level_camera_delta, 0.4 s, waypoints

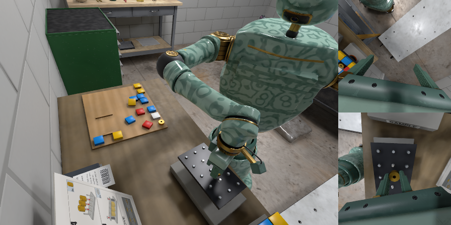R 184 485 289, 0 100 0, -66 0 -75, 26. L 612 368 142, 0 100 0, 92 0 -40, 110. Base. Camera 625, 5 67 74, 100 -7 0

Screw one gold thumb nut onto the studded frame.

R514511489500500500474 L500500500
